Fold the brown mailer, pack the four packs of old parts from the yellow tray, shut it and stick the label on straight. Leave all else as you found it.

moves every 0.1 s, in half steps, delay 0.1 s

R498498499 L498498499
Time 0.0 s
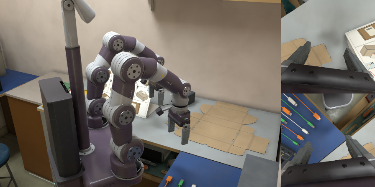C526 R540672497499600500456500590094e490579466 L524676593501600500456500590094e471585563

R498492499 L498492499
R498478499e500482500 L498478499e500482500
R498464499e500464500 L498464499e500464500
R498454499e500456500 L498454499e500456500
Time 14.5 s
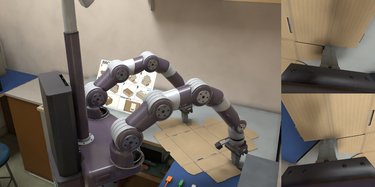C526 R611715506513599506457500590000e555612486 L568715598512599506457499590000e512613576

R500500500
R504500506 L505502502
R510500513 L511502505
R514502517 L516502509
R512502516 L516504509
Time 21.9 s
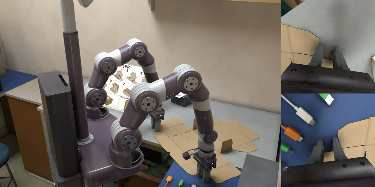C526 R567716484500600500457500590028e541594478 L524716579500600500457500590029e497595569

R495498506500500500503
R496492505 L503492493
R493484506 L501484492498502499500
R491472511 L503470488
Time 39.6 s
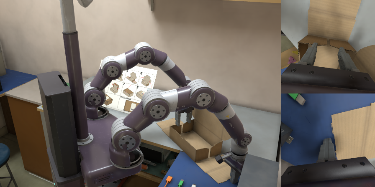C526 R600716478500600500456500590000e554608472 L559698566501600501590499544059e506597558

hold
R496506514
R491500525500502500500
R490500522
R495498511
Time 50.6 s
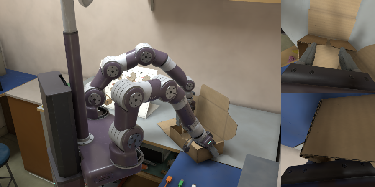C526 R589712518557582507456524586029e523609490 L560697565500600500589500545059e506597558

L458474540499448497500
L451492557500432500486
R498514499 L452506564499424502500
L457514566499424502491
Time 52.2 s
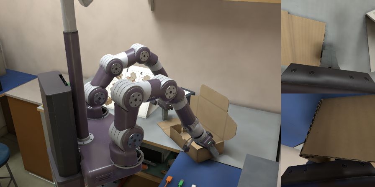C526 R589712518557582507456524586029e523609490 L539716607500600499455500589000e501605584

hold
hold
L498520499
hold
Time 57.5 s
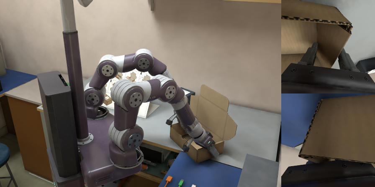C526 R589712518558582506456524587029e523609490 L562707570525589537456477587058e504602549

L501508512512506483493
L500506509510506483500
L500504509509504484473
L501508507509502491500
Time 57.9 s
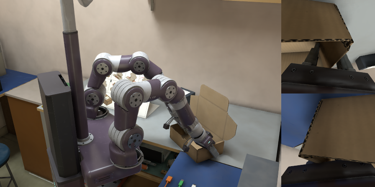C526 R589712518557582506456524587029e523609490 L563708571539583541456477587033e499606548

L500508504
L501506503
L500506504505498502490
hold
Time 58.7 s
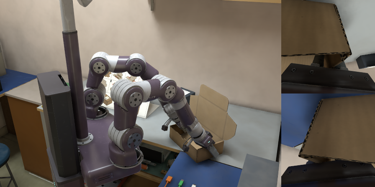C526 R589712518558581506456524587029e523610490 L563709572542581541456479587024e498607549

hold
L499520502
hold
hold
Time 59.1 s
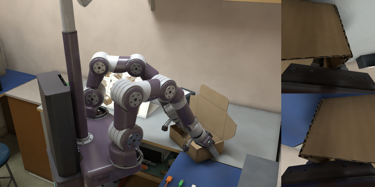C526 R589712518558581506456524587029e523610490 L563710572542581541456479587024e498608549

hold
L498524504
L498526504505498502507
L498530505
L497532507
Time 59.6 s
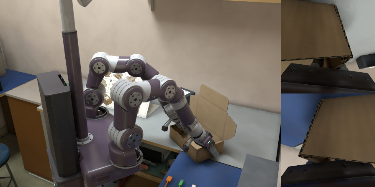C526 R589712518558581506456524587029e523610490 L563710572542581541456479587024e498608549

hold
R504502502500500500500 L504502502500500500500
L504500500
hold
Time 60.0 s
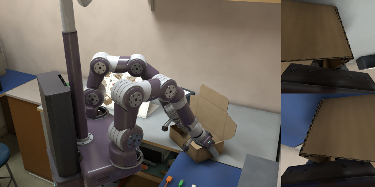C526 R588712518557582505456524587029e523609490 L563710572541582539456480588024e498607549

R505502502501500498500
R505502502
L501502503
L498508504
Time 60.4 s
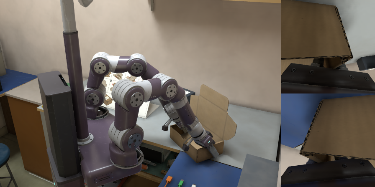C526 R589711518557582505457524587029e523609490 L563710572542582539456481588023e498607549

L498514504
L498520505
L497524507504500500510
L497524507
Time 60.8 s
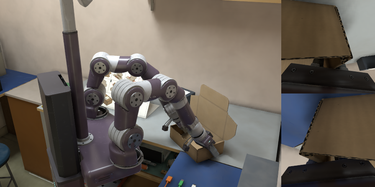C526 R589711518557582506457524587029e523609490 L563710572542582539456481588023e498608549

L497524507504500500503
L500522504
L501522503505500498500
hold
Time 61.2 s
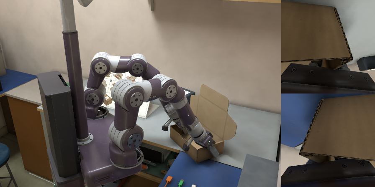C526 R589711518557582506457524587029e523609490 L563711572540583539457480588029e499608549

L501520503
hold
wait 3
R504506502 L503512503
R504508502 L501504503
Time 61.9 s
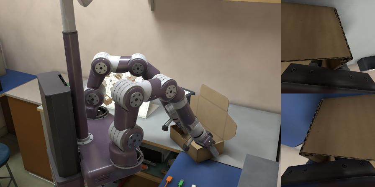C526 R589711518557582506457524587029e523609490 L563711571540583538457480588029e499607549

R505510502 L501496503
R505512502 L501490503504498495492
R505512502
hold
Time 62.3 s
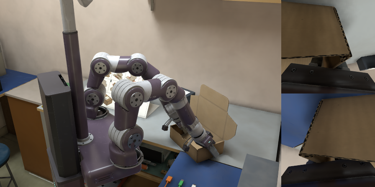C526 R589712518557582506456524587029e523609490 L563710571541583539457480588024e498607549

R505512502501500498500 L503498503503500497496
hold
hold
L502500505504498500490
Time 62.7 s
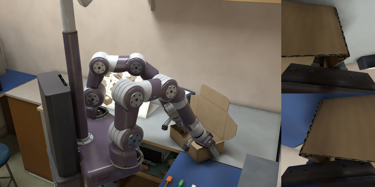C526 R589712518556582506456524587029e524609490 L563709571542582538457481588022e497607549

L502500505504498500490
hold
R506512501 L499510508
R508512497 L498514510510498502506
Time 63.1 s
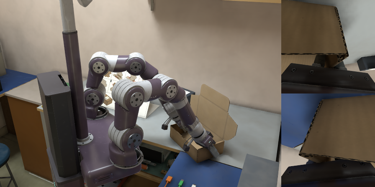C526 R589712518556582506456524587029e524609490 L563709571543583537457483589019e497606550

L498514510
L499514506
L499518506
L499522506
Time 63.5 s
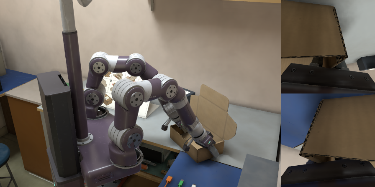C526 R589712518557582506456524587029e524609491 L563710572543582538457482588026e497608550

L499526506
L499528506
hold
hold
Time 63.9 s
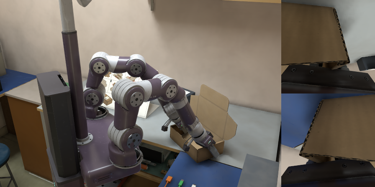C526 R589712518557582505457524587029e524609491 L563711572542582538457481588026e498608550

hold
hold
hold
hold
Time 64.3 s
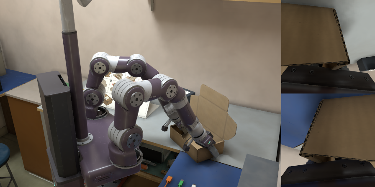C526 R589712518557582505457524587029e524609491 L563711572542583538457481588026e498608550

E506500
E525500
E555500
E589500
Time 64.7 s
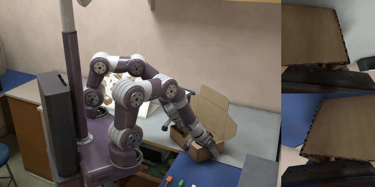C526 R589712518556582505457524587029e524609491 L563711572541583538457481588026e498608550

L501522507 E618501
E637501
E644501
E639501
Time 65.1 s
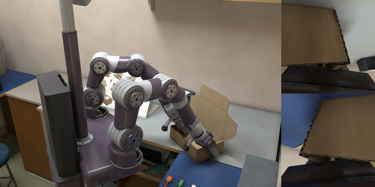C526 R589712518556582505457524587029e524609491 L563711572541583538457481588026e498608550

E621500
E592500
E557500
hold
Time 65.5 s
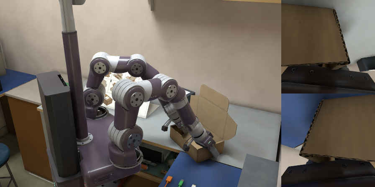C526 R589712518556582505457524587029e524609491 L563711572541583538457481588026e498608550

hold
hold
hold
hold
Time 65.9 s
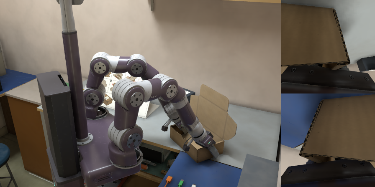C526 R589712518556582505457524587029e524609491 L563711572541583538457481588026e498608550

hold
E498500
E483501
E455503
E425506
E408507
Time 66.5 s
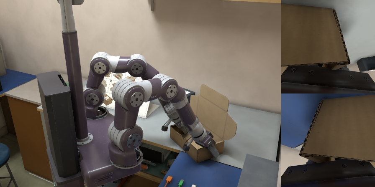C526 R589712518556582505457524587029e524609491 L563711572541583538457481588026e498608550

E413507
E439505
hold
hold
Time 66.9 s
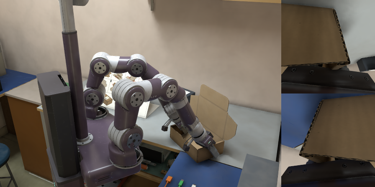C526 R589712518556582505457524587029e524609491 L563711572541583538457481588026e498608550

hold
hold
hold
hold
R506480503497500504519 L506486503508496507521
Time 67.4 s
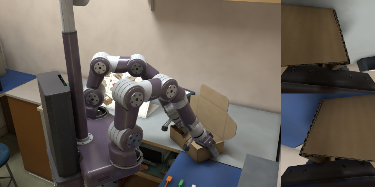C526 R589712518556582505457524587029e524609491 L563711572541583538457481588026e498608550

R507450508494502510527 L508452502510494515530
R505434504492504518500 L505432502503492521500
R496436493488506525500 L491434500490490528500
R494438485485508531504e530440509 L485436501482490530504e511472508
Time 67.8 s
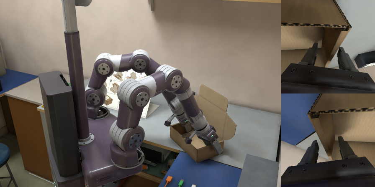C526 R590702518547588499456524587056e530593494 L563702572527587540456474586056e502597549

R496438480484510538500 L482434505478488535500
R490448482491508537500 L455442502471488530515
R489474483497504524500 L410462499466486516500
R489488481502500512505 L378474505466482505516
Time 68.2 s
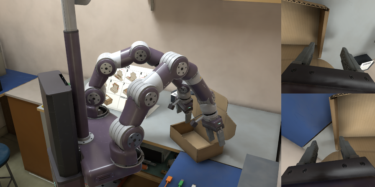C526 R589691515526596490456521587060e533587493 L558690573506596528455478586075e500592553

R490490478505500509500 L363478516467482502500
R492490477505500509503 L368482525473482501500
R494494476502500508500 L380486536485482501500
R494496476502502508500 L388488545493482504500
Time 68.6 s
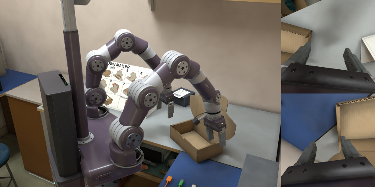C526 R587689511518598493455515588068e533585490 L531685577503600506445497583091e482580559

R494494476504502507500 L388488554497484504500
R492492477504500507505 L387488560499484503500
R492492477504500507500 L385488561499482503500
R492494477505500509500 L386492562499482503500
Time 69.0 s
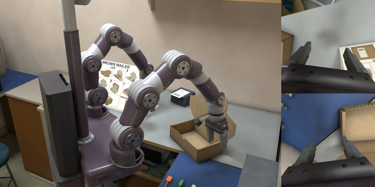C526 R586688506512599495454510588073e533584486 L508683589502600502435500576091e467575562

R494494476505500509500 L386496562500484504500
R494494476502502508505 L385500561502484504500
R494494476502502508500 L385502561505484502500
R492494477504500507500 L385508561507484501500
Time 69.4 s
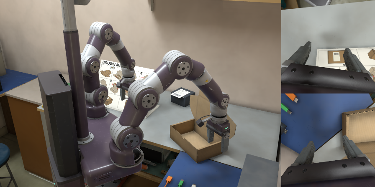C526 R585686501506600498454504589078e534583482 L484682603502600502426500567091e456573564

R491496475504500507500 L385512561509484500500
R491496475501500506504 L385514561509484500500
R491496475 L385516561509484500500
R492496477 L385516561509484500500
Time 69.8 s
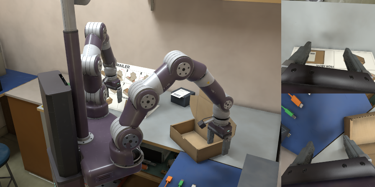C526 R583685496500600500454500589082e534582479 L459685616504600506418499558091e450574569

R492496477 L382516560509484500500
R492496477500500500504 L383518562509484500500
R491496475 L386518562509484500500
R491496475 L392516568509484500500
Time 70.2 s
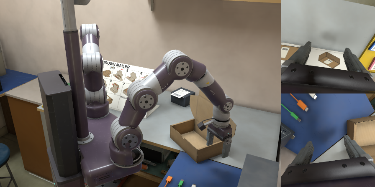C526 R582685490500600501454500589086e532581476 L432689632506599512412499547091e437580582

R492498477 L398514576511486499500
R494498476500500500503 L405516584511488499500
R494498476 L412514594513490500500
R491498475 L420514600517492498500
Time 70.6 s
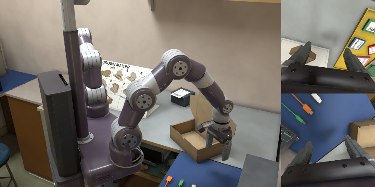C526 R580684486500600501454499589089e531580474 L413692646506598518408499539091e428587591

R491498475 L426512607518494499500
R493498474500500500503 L428510610518494499500
R493498474 L429510612517494498500
R493498474 L429512612517494498500
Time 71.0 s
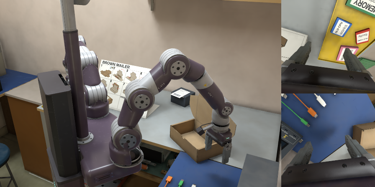C526 R579684481500600501454499589092e530578471 L397696669508596528406497534091e418600603

R494498476 L432512613519494497500
R495500482 L447508586515494499500
R497500490 L473502542
hold
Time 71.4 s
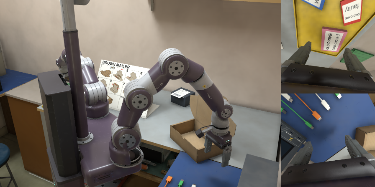C526 R577684477500600501454499589092e529578469 L384699691509593537405497530091e410620613

L501494502505500502500
L502496499
Re500502500 Le497488504
hold
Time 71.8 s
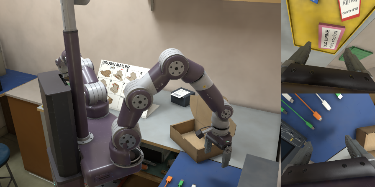C526 R577684476500600501454499589092e529578469 L383698692508592539405496530091e409619614

hold
hold
hold
hold
R502498495 L501496497
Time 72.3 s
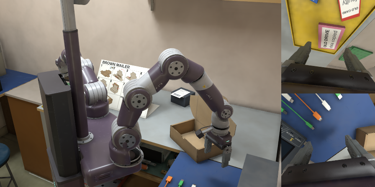C526 R577684477500600501454499589092e529578469 L383698693508592539405496530091e409619614

hold
hold
hold
L500520504500498496500
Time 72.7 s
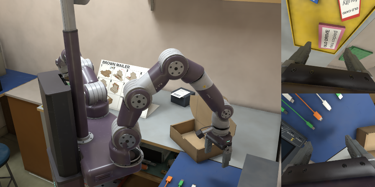C526 R577684476500600501454499589092e529578469 L383698692508592539405496530091e409619614

L501544511499498494500
L501554511499498494500
L500546509
L501536502502498499500
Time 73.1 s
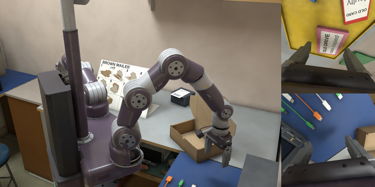C526 R577684476500600501454500589092e529578469 L383709695511592538404500529091e408629616

L502524499502498499500
L501512497
hold
hold
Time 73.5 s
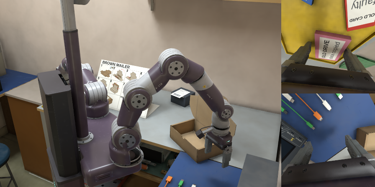C526 R577684476500600501454499589092e529578469 L383712695512591539404500528091e407632617

L501498497500500500460
L501498497500500500460
L499498498500500500460
L501498497500500500490
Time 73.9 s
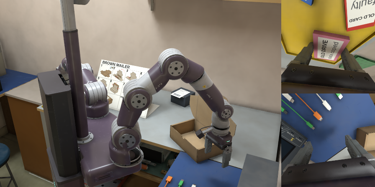C526 R577684476500600501454499589092e529578469 L383712695512591539404501528077e407632617

L501498497500500500490
L500498500500500500490
hold
L499498498501500502500
hold
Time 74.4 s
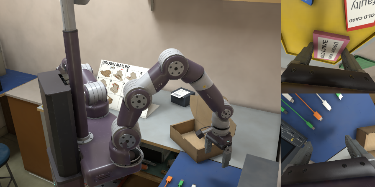C526 R577684476500600501454499589092e529578469 L383712695512591539404501528077e407632617

hold
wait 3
L500500500
hold
hold
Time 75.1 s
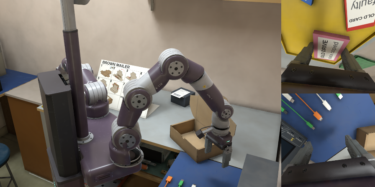C526 R577684476500600501454499589092e529578469 L383712695512591539404501528077e407633617

L505466488
L511436474
L523434446496502502500
L538454420492506502500
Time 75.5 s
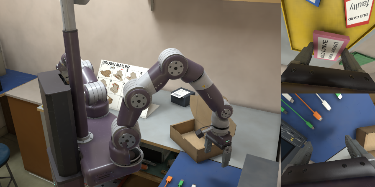C526 R577684476500600501454500589092e529578469 L385703689511592539404499528077e409618613

L547468399490506503500
L553474384488506502500
L556474378485508501500
L558476377485508501500
